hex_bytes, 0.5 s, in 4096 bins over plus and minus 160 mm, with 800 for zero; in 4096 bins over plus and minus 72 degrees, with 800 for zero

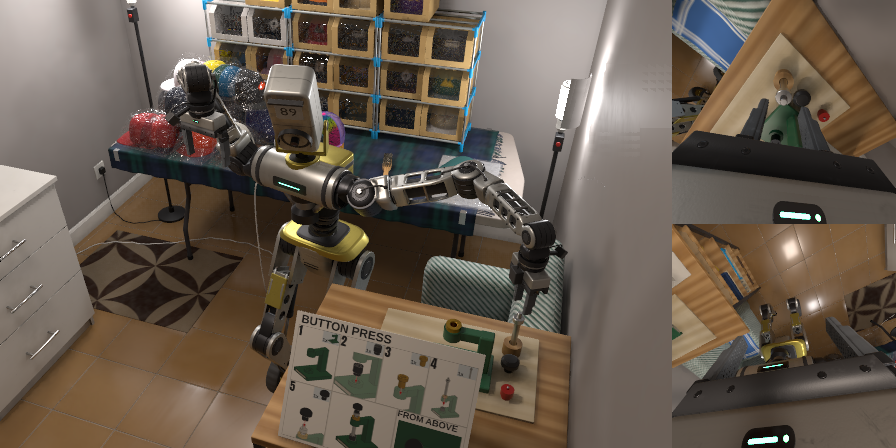R -333 766 1391, 0 100 0, -85 0 53, 110. L 459 1038 1127, 0 100 -1, 19 -1 -98, 43. Base. Camera 1221, 0 58 82, 100 0 0

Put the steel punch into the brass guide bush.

8008008008008008000007FA7F98F68008008009D0800800800
